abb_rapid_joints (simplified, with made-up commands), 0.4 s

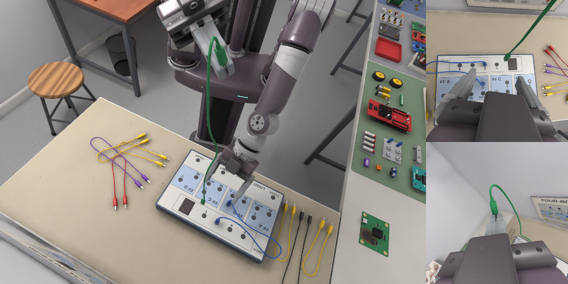R joints -7 0 13 75 62 37 -40, 562 -13 585, 75 62 -24, 50 -76 -42, 3. L joints -12 34 -6 113 64 10 -76, 558 51 168, 51 -26 -82, -45 -89 0, 89. Torso joints 713. Base. Camera 841 -3 806, -56 0 -83, -18 97 12
T_ROB_R: MoveAbsJ [-6.6,-0.4,12.5,75.1,62.5,36.6,-40.4], v10, fine, tool0;
T_ROB_R: g_MoveTo 2.7;
T_ROB_L: MoveAbsJ [-11.7,33.8,-6.0,113.4,63.9,9.8,-76.1], v10, fine, tool0;
T_ROB_L: g_MoveTo 89.5;
Set_torso [713.3];
Set_base [0.0,0.0,0.0];

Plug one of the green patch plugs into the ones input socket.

T_ROB_R: MoveAbsJ [-11.2,2.1,11.5,73.4,58.9,32.6,-36.2], v80, fine, tool0;
T_ROB_R: g_MoveTo 0.0;
Set_base [-0.1,0.0,0.0];
